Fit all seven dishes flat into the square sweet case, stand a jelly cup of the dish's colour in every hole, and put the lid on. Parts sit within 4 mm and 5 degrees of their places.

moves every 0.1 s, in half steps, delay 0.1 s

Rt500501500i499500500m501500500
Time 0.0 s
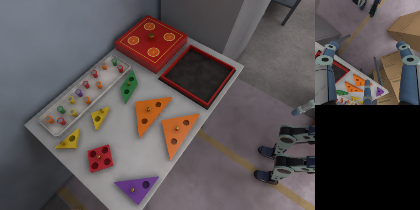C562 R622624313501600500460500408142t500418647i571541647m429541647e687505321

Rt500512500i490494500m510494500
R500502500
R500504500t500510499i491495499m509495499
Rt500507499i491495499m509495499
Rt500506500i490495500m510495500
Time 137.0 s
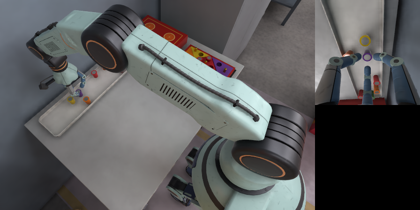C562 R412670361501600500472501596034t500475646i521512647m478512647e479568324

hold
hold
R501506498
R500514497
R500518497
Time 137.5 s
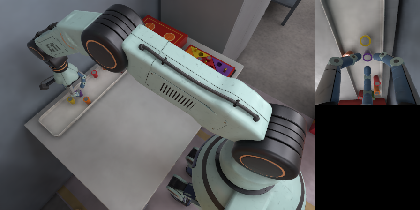C562 R412671361500600500472501596034t500475646i521512647m478512647e479567324

R500520500i499499500m501499500
R500516500t500504499i494497498m506497498
R500510500t500504500i496497500m505497500
R500506500t500510500i496497500m504498500
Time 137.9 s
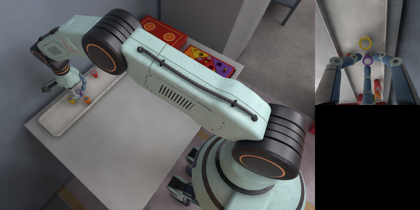C562 R412675360500600500472501596028t500477646i518511646m481511646e479570324

Rt500504501i497498501m503498501
Rt500499500i498499500m502499500
R500498500t500501498i495497497m506496497
R500484500t500507497i491495495m510494495
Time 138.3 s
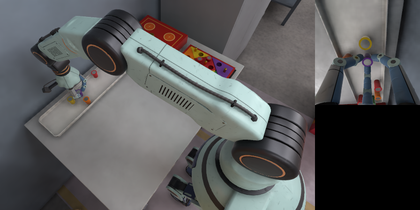C562 R412675360500600500472501596023t500480647i517509647m483510647e479570324

R504466501t500510496i488493493m512493493
R530448507499498502500i489494494
R556442514
R583454522500496500500
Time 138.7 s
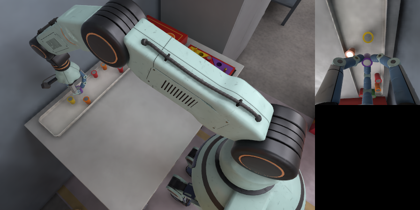C562 R416667361500600499471501596019t500482646i515508646m485508646e481564324

R599476524501492498500
R607490527501490498500
R609496528498490499500
R609500528498490499500
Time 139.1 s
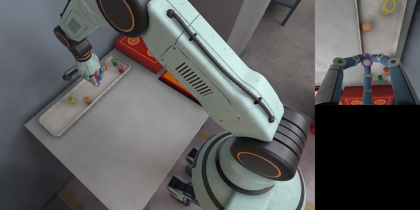C562 R437662367499600500466500594019t500482646i515508645m485508646e492547327

R607500527500488497500
R608500525500488497500
R607500527501490498500
R609500528500490500500
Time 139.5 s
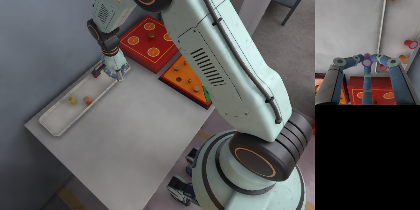C562 R461662372499600499458500591019t500482646i515508645m485508646e503537330

R607500527500488500500
R607500527500488497500
R608500525500490497500
R607500527501490498500i490495495m510495495
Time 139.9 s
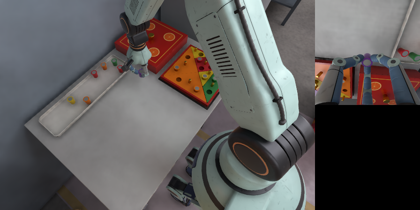C562 R485662378499600499450500587019t500482646i515508645m485508646e514531334

R607500527501490498500
R608500525500488497500
R607500527500488497500
R607500527501490498500
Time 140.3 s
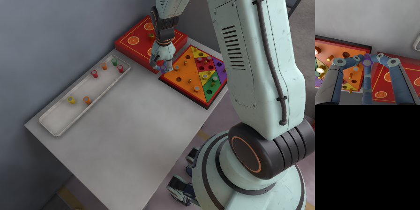C562 R508662384499600499443500582019t500482646i515508645m485509646e525528337

R607500527501490498500
R608500525500490500500
R607502527498488499500
R607502527500488497500
